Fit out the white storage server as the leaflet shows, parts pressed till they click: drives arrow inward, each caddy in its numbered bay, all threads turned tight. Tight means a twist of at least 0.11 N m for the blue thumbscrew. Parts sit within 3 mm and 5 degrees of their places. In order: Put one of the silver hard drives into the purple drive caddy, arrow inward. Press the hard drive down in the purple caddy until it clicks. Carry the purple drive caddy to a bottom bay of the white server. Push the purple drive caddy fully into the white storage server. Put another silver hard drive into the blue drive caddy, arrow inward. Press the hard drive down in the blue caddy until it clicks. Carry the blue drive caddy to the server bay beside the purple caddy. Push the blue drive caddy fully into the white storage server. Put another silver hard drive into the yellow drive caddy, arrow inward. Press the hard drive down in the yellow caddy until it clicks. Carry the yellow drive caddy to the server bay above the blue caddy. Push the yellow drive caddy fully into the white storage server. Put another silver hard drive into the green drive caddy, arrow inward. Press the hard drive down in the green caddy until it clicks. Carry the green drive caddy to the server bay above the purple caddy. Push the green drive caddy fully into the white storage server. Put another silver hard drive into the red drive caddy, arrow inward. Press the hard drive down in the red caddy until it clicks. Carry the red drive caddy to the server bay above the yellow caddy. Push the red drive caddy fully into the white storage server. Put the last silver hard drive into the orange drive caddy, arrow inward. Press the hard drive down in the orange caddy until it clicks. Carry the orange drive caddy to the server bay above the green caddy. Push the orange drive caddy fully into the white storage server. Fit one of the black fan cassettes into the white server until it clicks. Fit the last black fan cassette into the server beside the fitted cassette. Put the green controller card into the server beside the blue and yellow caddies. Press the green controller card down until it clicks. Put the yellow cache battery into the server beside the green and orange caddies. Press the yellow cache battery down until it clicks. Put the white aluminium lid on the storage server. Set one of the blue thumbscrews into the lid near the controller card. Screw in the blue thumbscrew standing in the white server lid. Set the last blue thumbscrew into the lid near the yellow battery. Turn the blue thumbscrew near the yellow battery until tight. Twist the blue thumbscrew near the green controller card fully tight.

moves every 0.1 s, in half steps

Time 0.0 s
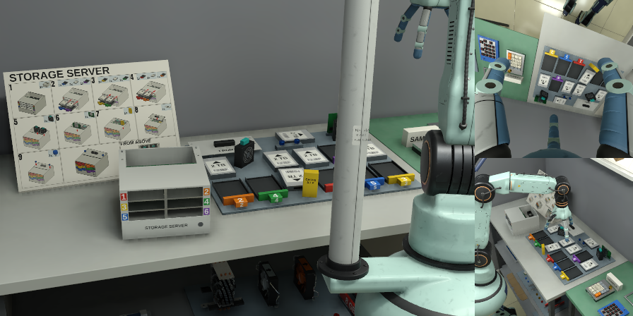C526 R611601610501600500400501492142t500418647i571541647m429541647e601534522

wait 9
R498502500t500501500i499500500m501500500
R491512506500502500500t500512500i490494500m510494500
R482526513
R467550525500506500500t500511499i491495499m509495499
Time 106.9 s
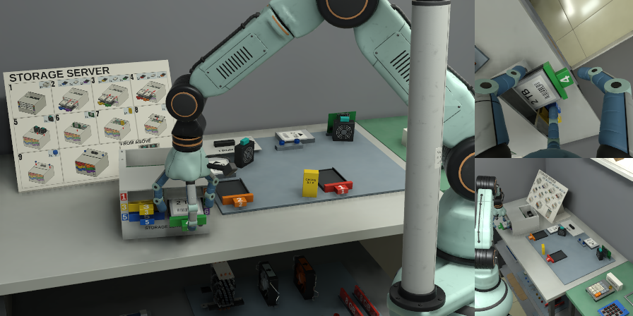C526 R477672534499600503427501432096t500441647i547525646m451527647e548557523

Rm500501500
Ri501502500
R501500498
R504502483
R507504461
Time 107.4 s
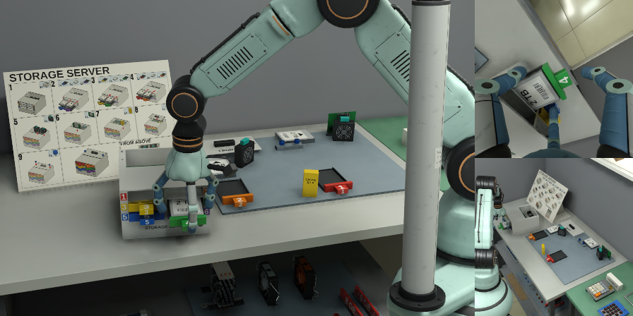C526 R478672533499600503427501432096t500444647i548528646m451528647e548557523

R513506435
R515508418
R506512422500496500500
R488512443500492500500
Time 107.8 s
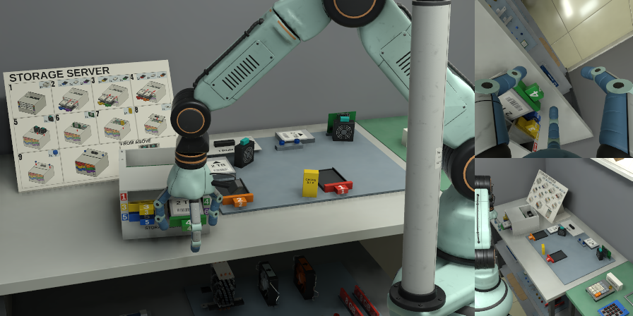C526 R480674517498600503428501431096t500444647i548528646m452528647e548555516

R460510464498484500500
R442506481498478500500
R457500502500484500500
R481496517
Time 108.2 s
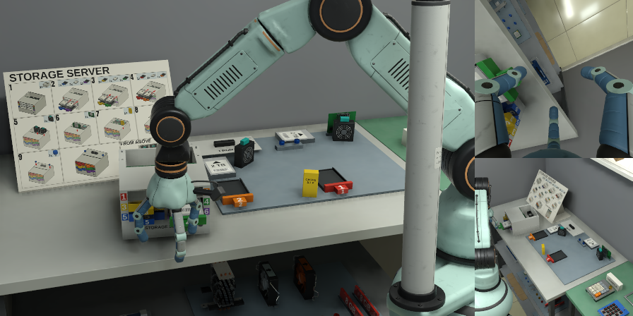C526 R471675513499600503437501423096t500444647i548528646m452528647e542561514

R496494524
R495492528
R491494539
R490498550
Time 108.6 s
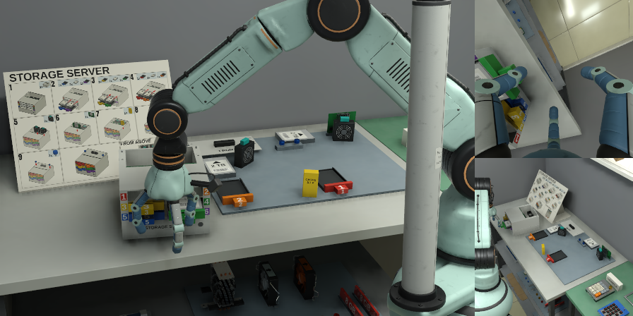C526 R469674519498600503437501422095t500444647i548528646m452528647e542561517

R493500547
R493498537
R494498526
R496500519
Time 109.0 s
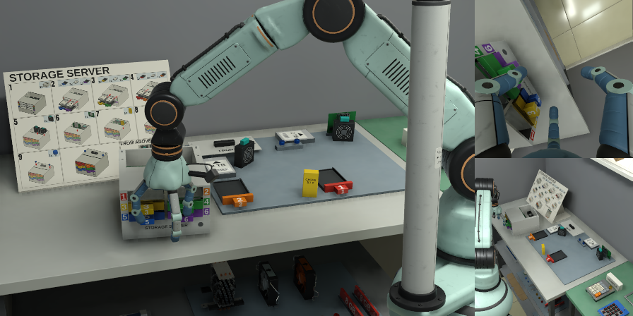C526 R468674527498600503437501422095t500444647i548528646m452528647e542562520

R498500511
Rt500499499
hold
hold
Rt500498500
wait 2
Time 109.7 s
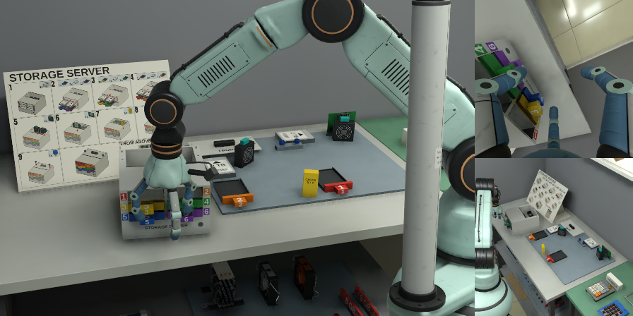C526 R467673529498600503437501422096t500444646i548528646m452528647e542563521

R502500491
R505500480
R506500474t500500501
R504500476
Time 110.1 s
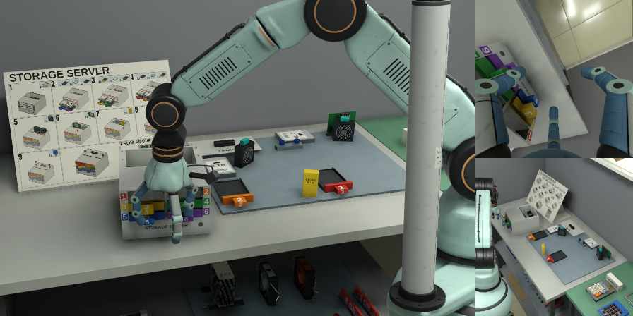C526 R468673525498600503437501422097t500443646i548528646m452528647e542562519

R503502485t500501500
hold
hold
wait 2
B501499502
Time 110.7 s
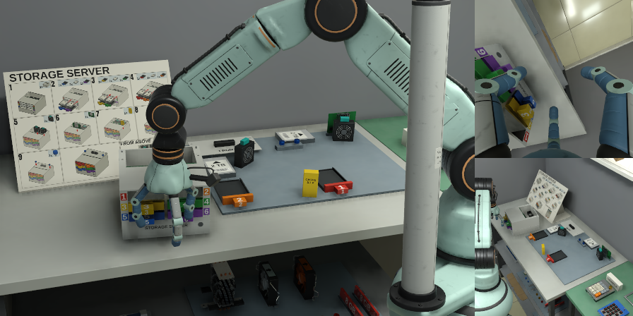C526 R469674523498600503437501422096t500444646i548528646m452528647e542562519

B503498504
B504497506
B505496508
B506495510
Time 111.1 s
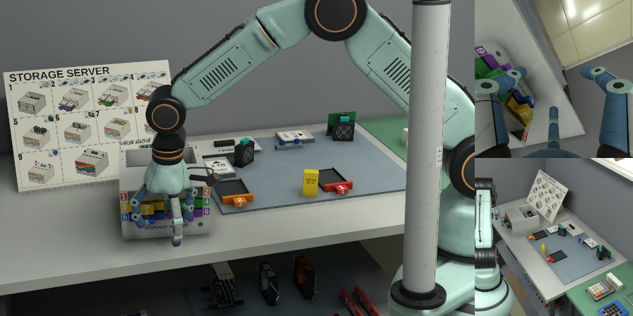C526 R468674523498600503438501421096t500444646i548528646m452528647e542562520

B507494512
B507494512
B508494513
B508494513
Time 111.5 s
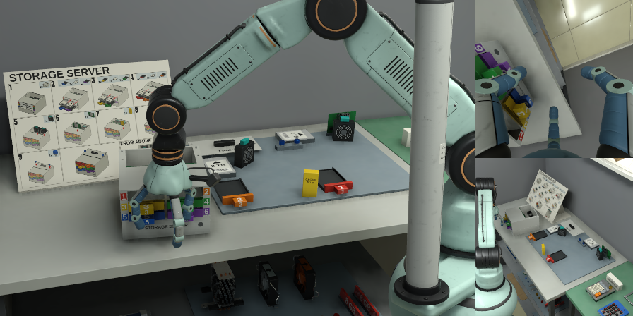C526 R468674522498600503441501419096t500444646i548528646m452528647e542562521

B507494513
B507494512
B507495511
B506495510
